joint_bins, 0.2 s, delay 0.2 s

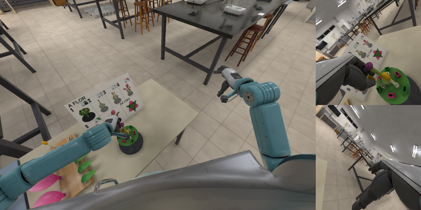R joints -7 27 19 131 20 -62 13, 442 -400 1146, 47 -9 -88, 87 -15 48, 96, tips 15 -12 123, 21 106 124, 4 106 125. L joints 32 37 -69 119 4 -80 74, 392 124 982, 5 -2 -100, -100 0 -5, 8, tips 15 -33 125, 21 -57 126, 4 -55 125. Torso joints 490. Base. Head -13 53. Camera 94 -17 1538, 58 -13 -80, -23 -97 0

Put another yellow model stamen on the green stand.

128 128 128 128 128 128 128 255 128 128 128 128 128 128 128 128 128 128 128 128 128 128 128 128 30 128 130 128 128 126 128 128 127 128 128 128 128 128 128 128
